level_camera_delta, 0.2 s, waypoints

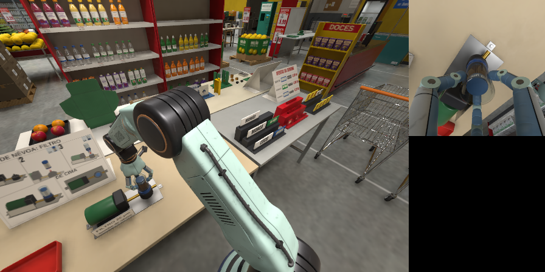R -291 596 388, 0 100 1, 69 0 -73, 47, tips 0 -31 146, 28 17 146, -27 16 146. Base. Camera 718, 0 65 76, 100 0 0

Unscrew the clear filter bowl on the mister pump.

R501499501500501500492t500499500i501500500m499500500 B500500500
